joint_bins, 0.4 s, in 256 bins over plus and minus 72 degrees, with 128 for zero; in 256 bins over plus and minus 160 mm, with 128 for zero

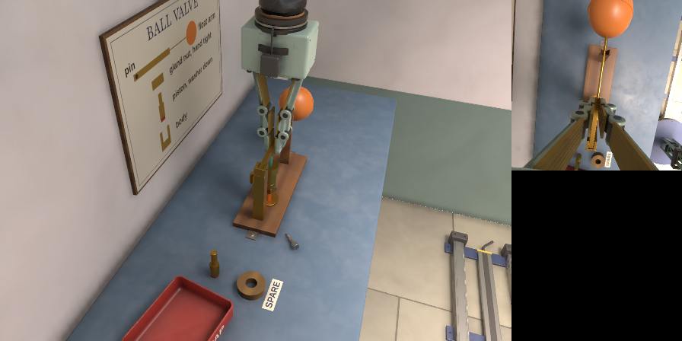R joints 34 50 81 0 50 55, 782 -515 152, 0 0 -100, -100 0 0, 8. Torso joints 163. Camera 596 175 645, 24 -74 -63, -95 -32 2

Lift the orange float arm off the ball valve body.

128 125 128 128 131 128 0 128
